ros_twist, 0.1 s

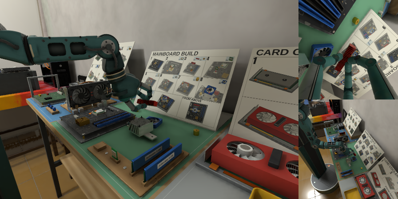R 416 257 889, 49 66 -57, 25 52 82, 10, tips 0 -25 153, 7 4 147, -7 4 147. Base. Camera 480 -314 1060, -8 95 -29, 100 8 -2

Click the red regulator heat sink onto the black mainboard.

twist: {linear: {x: -0.074, y: 0.044, z: 0.000}, angular: {x: -0.38, y: -0.30, z: 0.90}}
gripper: {position: 0.000}
thumb: {thumb_x: 0.000, thumb_y: 0.000, thumb_z: 0.000}
index: {index_x: 0.000, index_y: 0.000, index_z: 0.000}
middle: {middle_x: 0.000, middle_y: 0.000, middle_z: 0.000}
cmd_vel: {linear: {x: 0.000, y: 0.000}, angular: {z: 0.00}}
